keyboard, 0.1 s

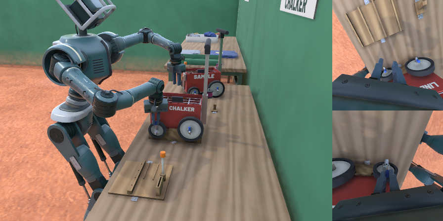R -50 585 1264, -3 97 22, -99 1 -16, 11. L 67 499 1642, 6 100 5, 71 -1 -71, 26. Base. Camera 1459, 0 38 92, 100 0 0

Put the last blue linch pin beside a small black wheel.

R> d1 f3 k1 x11
